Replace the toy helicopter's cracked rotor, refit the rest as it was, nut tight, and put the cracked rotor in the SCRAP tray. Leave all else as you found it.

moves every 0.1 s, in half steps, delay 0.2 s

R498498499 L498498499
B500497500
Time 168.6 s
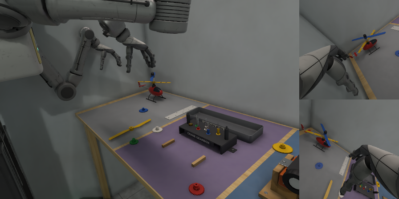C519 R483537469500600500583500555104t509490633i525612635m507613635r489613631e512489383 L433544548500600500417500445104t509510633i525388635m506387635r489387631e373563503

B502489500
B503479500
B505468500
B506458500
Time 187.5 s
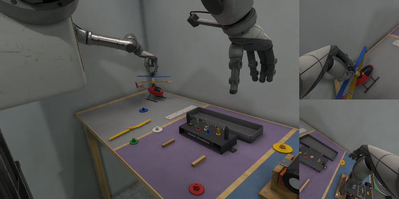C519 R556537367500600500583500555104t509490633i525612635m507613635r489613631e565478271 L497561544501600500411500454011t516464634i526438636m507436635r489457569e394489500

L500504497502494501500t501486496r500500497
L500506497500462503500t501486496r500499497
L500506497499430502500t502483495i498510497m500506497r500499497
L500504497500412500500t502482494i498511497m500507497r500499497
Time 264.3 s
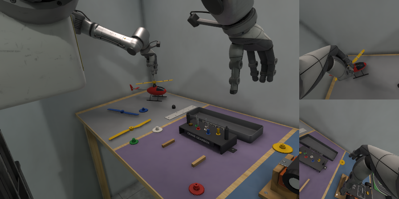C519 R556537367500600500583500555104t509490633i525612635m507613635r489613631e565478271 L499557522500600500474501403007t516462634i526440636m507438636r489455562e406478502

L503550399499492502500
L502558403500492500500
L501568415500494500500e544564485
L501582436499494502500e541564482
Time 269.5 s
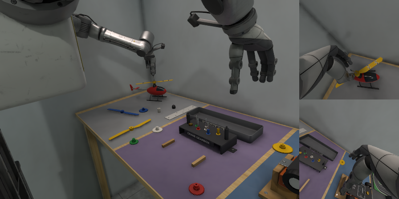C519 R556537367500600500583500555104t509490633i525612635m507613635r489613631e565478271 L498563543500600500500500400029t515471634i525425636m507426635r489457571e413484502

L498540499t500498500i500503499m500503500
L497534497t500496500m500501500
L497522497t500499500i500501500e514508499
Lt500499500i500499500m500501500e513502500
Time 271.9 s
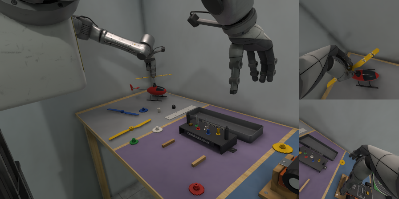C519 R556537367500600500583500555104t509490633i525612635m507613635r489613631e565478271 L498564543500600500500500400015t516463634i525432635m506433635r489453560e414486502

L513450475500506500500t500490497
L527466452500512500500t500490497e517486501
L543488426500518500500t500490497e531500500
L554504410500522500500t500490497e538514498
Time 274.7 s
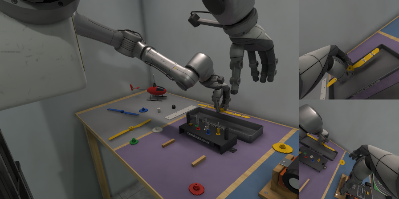C519 R556537367500600500583500555104t509490633i525612635m507613635r489613631e565478271 L565585436499600501419500441014t516463634i525432635m507433635r489453560e473510470

Lt499490497
Lt499490497
Lt499490497
L496498502t499490497
L495498503t498490497
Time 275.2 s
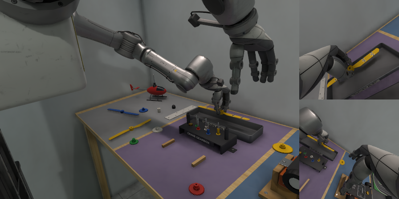C519 R556537367500600500583500555104t509490633i525612635m507613635r489613631e565478271 L565587436500600500419500441014t516463634i525432635m507433635r489453560e473511470

Lt498490497
L497498503t498490497
Lt498490497
Lt498490497
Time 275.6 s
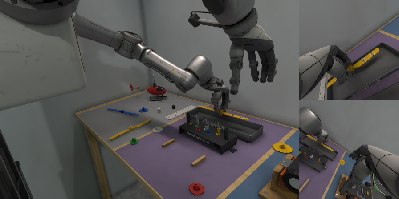C519 R556537367500600500583500555104t509490633i525612635m507613635r489613631e565478271 L565587436500600500419500441014t516463634i525432635m507433635r489453560e472511470

L494500501t498490497
L483506502500504500500t498490497
L473516501500508500500t498490497
L477532502t498490497
L487542503t498490497
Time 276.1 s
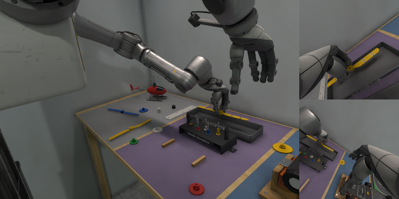C519 R556537367500600500583500555104t509490633i525612635m507613635r489613631e565478271 L564588437500600500418500442014t516463634i525432635m507433635r489453560e471511471

L494542501t498490497e500522487
L498530499t498490497e502514488
L497520500t498490497e502510491
L497514500t498493498i500505499m500503499
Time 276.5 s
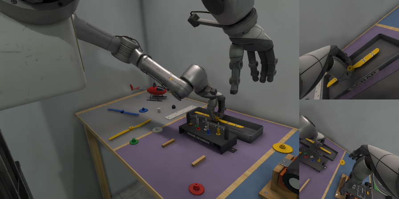C519 R556537367500600500583500555104t509490633i525612635m507613635r489613631e565478271 L561595437500600500417500444014t516463634i525432635m507433635r489453560e469516470

L496508499t499498500i500502500m500501500
L497502500t500501500i500499500m500499500
hold
Li500499500m500499500
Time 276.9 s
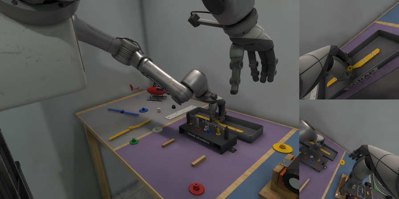C519 R556537367500600500583500555104t509490633i525612635m507613635r489613631e565478271 L561600437500600500417500444015t516463634i526432635m507433635r489453560e469518469

Lt500501500i500498500m500499500
Lt499503500i500496500m500497500
Lt499505500i500494500m500495500
Lt499505500m500495500
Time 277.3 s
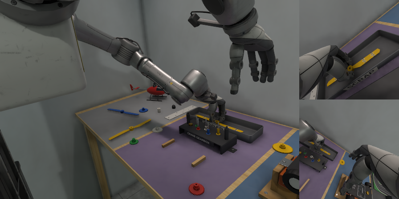C519 R556537367500600500583500555104t509490633i525612635m507613635r489613631e565478271 L561600437500600500417500444017t516464634i526431635m507431635r489453560e469518469

Lt499505500i499496500
Lm500497500
hold
L497498500t499506500i500495500m500495500r500501502
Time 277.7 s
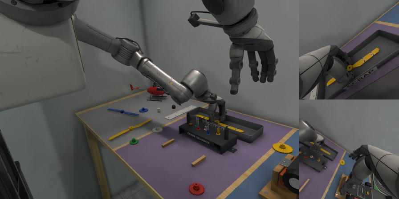C519 R556537367500600500583500555104t509490633i525612635m507613635r489613631e565478271 L561600437500600500417500444025t516468633i525426635m507427635r489453560e469518469

L497480500t499508501i501495501m500494501r500501505
L499456502t498509501i501495501m500494501r500501506
L497432500t499506501m500497501r500502509
L493418502499502502500t500499500i500504500m500502500e503450528
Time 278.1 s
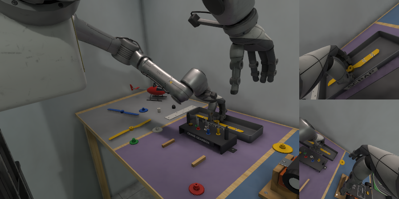C519 R556537367500600500583500555104t509490633i525612635m507613635r489613631e565478271 L561598437500600500417500444036t515474634i525421635m507423635r489455564e469517469

L483406502500514500500t501494499i500503499e494434542
L468406504500526500500t500498500i500501500m500501500
L438428509499538502500t500501500i501500500
L410454511499544502500t500498500i500502500m500502499r500500499
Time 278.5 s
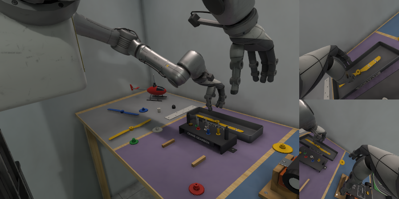C519 R556537367500600500583500555104t509490633i525612635m507613635r489613631e565478271 L560582437500600500415500448035t514475634i525423635m507423635r489456571e468507476

L393474515499548502500t500500501i500501500m500501500r500501500e408454567
L388488516499552502500t500499500r500501500e400456560
L388498513499550502500t500501500i500501500r500500501e401460550
L388504513499548502500
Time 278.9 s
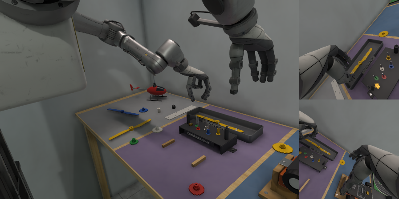C519 R556537367500600500583500555104t509490633i525612635m507613635r489613631e565478271 L540571440500600501402501481033t515473634i526424635m507425635r489457571e453496490

L388508513499546502500
L388512513497546503500
L388518513497546503500
L389520514497546500500
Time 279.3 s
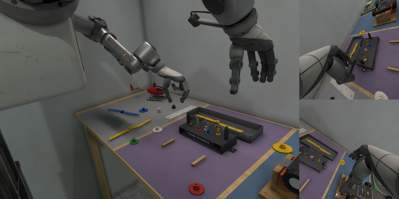C519 R556537367500600500583500555104t509490633i525612635m507613635r489613631e565478271 L520571442501600501401501511033t515474634i526425635m507424635r489457572e431489499

L389526514497546500500
L390530513499546502500
L393534513499546502500
L396534512499544502500
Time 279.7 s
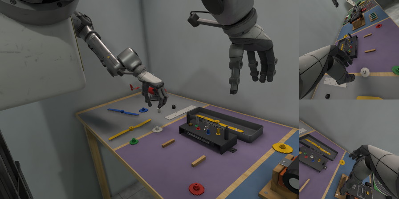C519 R556537367500600500583500555104t509490633i525612635m507613635r489613631e565478271 L494577446501600500412501548033t515474634i526425635m507424635r489457572e413482502

L402536512499542502500
L414536509500538503500
L442538507500526503500
L472538503
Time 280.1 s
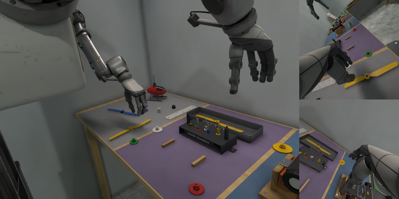C519 R556537367500600500583500555104t509490633i525612635m507613635r489613631e565478271 L475583448501600500429501570033t515474634i526425635m507424635r489457572e404474502

L490526499
hold
hold
hold
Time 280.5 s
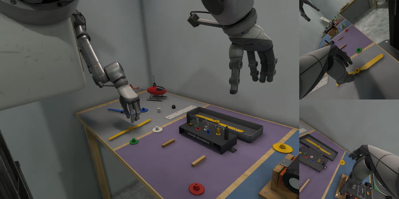C519 R556537367500600500583500555104t509490633i525612635m507613635r489613631e565478271 L467590449500600500437500578033t515474634i526425635m507424635r489457572e405475502

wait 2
L500500497
hold
L500500497
hold
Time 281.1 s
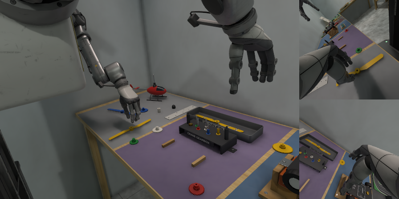C519 R556537367500600500583500555104t509490633i525612635m507613635r489613631e565478271 L467590449500600500437500578033t515474634i526425635m507424635r489457572e405475502

hold
L492510491500498500500t500499500i500501500m500501500
L489522485500494500500t500497500r500500499
L491534490t500493499i500503500m500504499r500500497
L494540495t500498500i500502500m500503500r500500499
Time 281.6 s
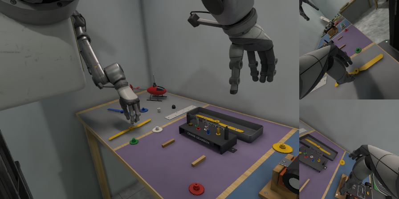C519 R556537367500600500583500555104t509490633i525612635m507613635r489613631e565478271 L467592448500600500437500577032t515474634i526425635m507425635r489457572e405477502

L497536497t500499500i500501500m500501500r500500501
L500526497t500496499i500502499m500502499r500499500
L500514497t500501500i500499500m501500500r500500501
L500504500t500497500i500501500m500502500r500500499
